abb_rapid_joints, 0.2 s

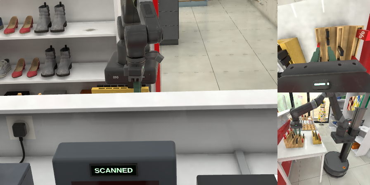R joints -15 50 65 0 66 -74, 659 92 150, -1 -1 -100, 100 -2 -1, 26. Torso joints 475. Base. Camera 2020 252 751, -91 -10 -40, -9 99 -5
MoveAbsJ [-15.0,49.8,65.0,-0.2,65.7,-73.9], vmax, fine, tool0;
g_MoveTo 26.0;
Set_torso [474.8];
Set_base [0.0,0.0,0.0];

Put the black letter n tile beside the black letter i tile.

MoveAbsJ [-15.0,53.8,62.2,-0.2,63.9,-73.9], vmax, fine, tool0;
